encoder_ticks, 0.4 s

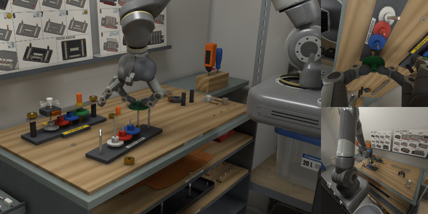R joints -15 26 21 118 -52 53 29, 498 184 1009, 16 -25 -95, 93 36 6, 15, tips 0 -22 158, 30 109 168, 0 17 160, -30 109 168. Torso joints 836. Base. Camera -183 1071 1375, 53 -79 -32, -82 -57 4
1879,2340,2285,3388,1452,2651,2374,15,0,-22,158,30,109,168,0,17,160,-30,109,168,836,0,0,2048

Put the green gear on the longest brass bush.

1869,2354,2274,3394,1436,2627,2408,1,0,-20,157,30,110,168,0,13,158,-30,111,168,836,0,0,2048
